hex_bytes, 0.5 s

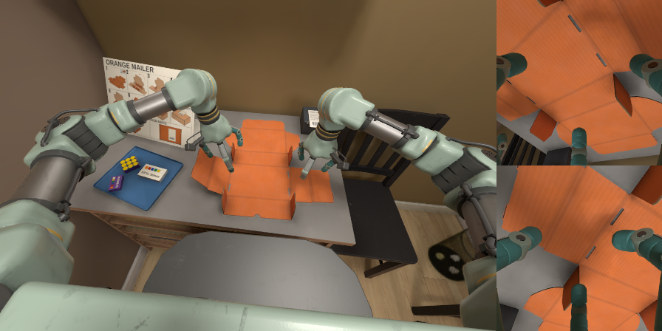R 202 507 384, -4 100 1, -100 -4 9, 74, tips 0 -48 147, 37 22 144, -39 22 145. L -71 478 414, 21 98 -3, -95 21 22, 107, tips 0 60 147, 54 -31 147, -54 -31 147. Base. Head 5 52. Camera 614, 0 79 61, 100 0 0

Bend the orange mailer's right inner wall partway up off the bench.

7FE5B289275D7F880DAE98008E177579E7C47A48797C379C75A60093B6BB842A452E5800800800800800800800800800800800800800800
